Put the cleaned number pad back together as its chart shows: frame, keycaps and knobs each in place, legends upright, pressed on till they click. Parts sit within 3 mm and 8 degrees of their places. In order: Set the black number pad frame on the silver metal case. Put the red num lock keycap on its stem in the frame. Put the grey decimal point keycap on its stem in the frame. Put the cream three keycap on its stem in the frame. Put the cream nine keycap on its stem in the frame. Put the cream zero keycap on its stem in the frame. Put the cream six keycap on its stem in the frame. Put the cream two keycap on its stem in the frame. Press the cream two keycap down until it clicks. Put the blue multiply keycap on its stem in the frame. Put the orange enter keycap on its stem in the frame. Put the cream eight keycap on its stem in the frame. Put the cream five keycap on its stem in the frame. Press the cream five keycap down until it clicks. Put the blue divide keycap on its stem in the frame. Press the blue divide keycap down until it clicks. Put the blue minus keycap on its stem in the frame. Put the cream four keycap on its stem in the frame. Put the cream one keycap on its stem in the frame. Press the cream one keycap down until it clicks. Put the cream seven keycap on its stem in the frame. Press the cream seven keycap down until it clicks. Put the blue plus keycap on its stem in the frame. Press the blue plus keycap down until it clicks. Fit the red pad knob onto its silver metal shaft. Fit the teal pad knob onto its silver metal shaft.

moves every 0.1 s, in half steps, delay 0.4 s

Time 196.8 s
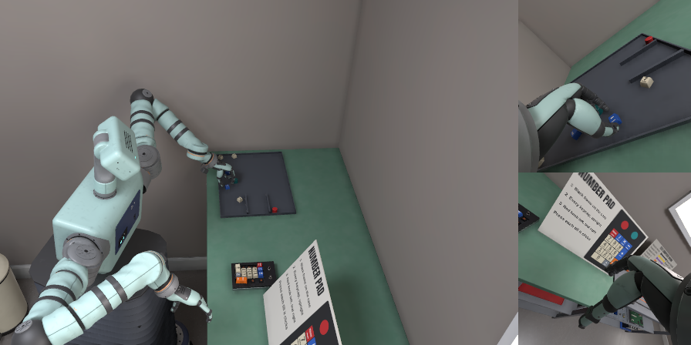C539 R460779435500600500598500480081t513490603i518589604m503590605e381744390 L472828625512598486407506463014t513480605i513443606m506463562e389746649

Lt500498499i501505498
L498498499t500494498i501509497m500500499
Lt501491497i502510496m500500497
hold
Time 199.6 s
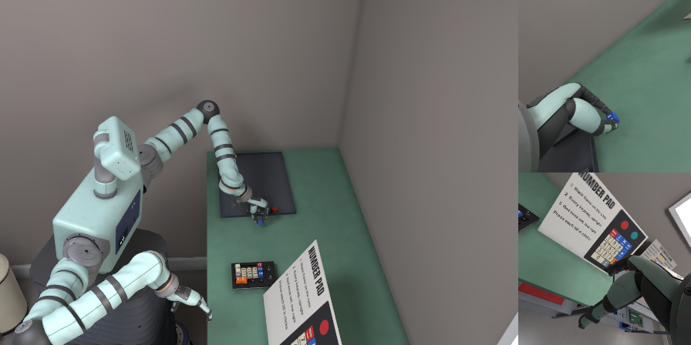C539 R460779435500600500598500480081t513490603i518589604m503590605e381743390 L508824566508598484402505482006t513476605i513452606m506462552e454745631

L501486389500504500500
L495492388500504500500
L491496388499504497500
L486498395
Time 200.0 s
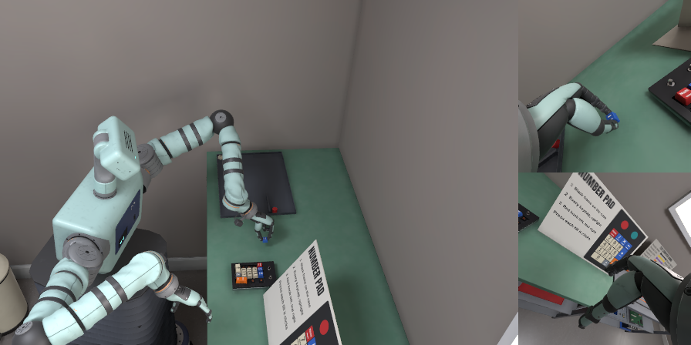C539 R460779434500600500598500480081t513490603i518589604m503590605e381744390 L512822541508598484401506486006t513476605i513452606m506462552e468742611

L486500410498502499500
L487502435
L489502461
L495498484
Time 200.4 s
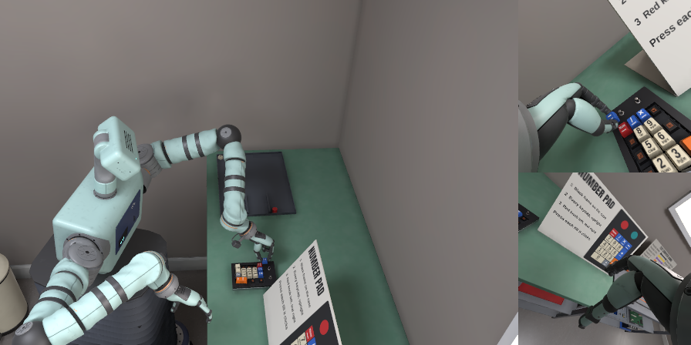C539 R460779434500600500598500480081t513490603i518589604m503590605e381744390 L511821516508598484401506489006t514475605i513452606m506462552e476743589

hold
hold
hold
hold
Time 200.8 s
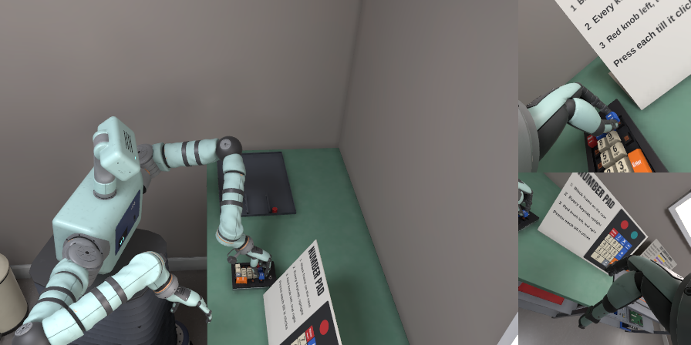C539 R460779434500600500598500480081t513490603i518589604m503590605e381744390 L509822503507598483401506489006t514475605i513452606m506462552e477745574

hold
hold
L499498504
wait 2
L497496503
